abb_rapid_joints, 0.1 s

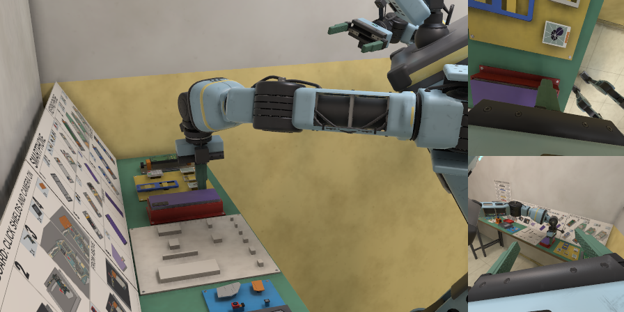R joints 114 120 -62 140 -4 39 -84, 324 -292 361, 54 84 -7, 79 -48 37, 110. L joints 123 6 -105 52 -75 77 -17, 647 47 39, 2 -8 -100, -88 -48 2, 0. Torso joints 380. Base. Camera 194 1259 501, 28 -92 -29, -96 -28 -4
T_ROB_R: MoveAbsJ [114.4,120.3,-61.5,139.8,-4.4,38.5,-83.6], vmax, fine, tool0;
T_ROB_R: g_MoveTo 110.0;
T_ROB_L: MoveAbsJ [123.5,5.7,-105.1,51.6,-75.0,77.4,-17.3], vmax, fine, tool0;
T_ROB_L: g_MoveTo 0.0;
Set_torso [380.4];
Set_base [0.0,0.0,0.0];

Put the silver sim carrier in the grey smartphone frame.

T_ROB_R: MoveAbsJ [114.4,120.4,-61.2,140.1,-4.4,38.4,-83.4], vmax, fine, tool0;
T_ROB_L: MoveAbsJ [123.8,5.1,-105.9,50.9,-75.1,79.6,-17.2], vmax, fine, tool0;
